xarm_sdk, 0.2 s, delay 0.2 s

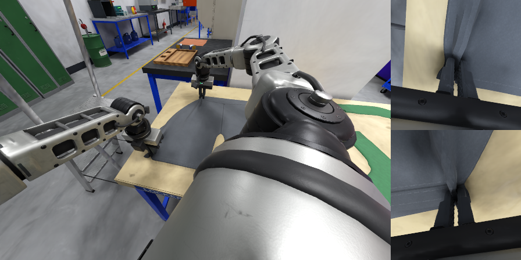R 414 -652 17, 8 -17 -98, 94 34 1, 7. L 377 -223 16, 6 -14 -99, -94 -34 -1, 7. Base. Head -57 46. Camera 83 -67 423, 38 -59 -72, -84 -54 0
right.set_servo_cartesian([413.5, -652.4, 17.1, 179.2, 10.4, 110.0])
right.set_gripper_position(57)
left.set_servo_cartesian([377.0, -222.7, 15.6, -179.7, -8.5, -70.0])
left.set_gripper_position(55)
base.move(0.0, 0.0, 0.0)
head.move(-57.2, 45.8)

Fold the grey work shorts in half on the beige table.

right.set_servo_cartesian([408.0, -655.0, 27.1, 178.8, 12.4, 109.9])
left.set_servo_cartesian([373.1, -224.1, 30.4, -179.9, -10.4, -69.9])
left.set_gripper_position(60)
base.move(-0.1, 0.0, 0.0)
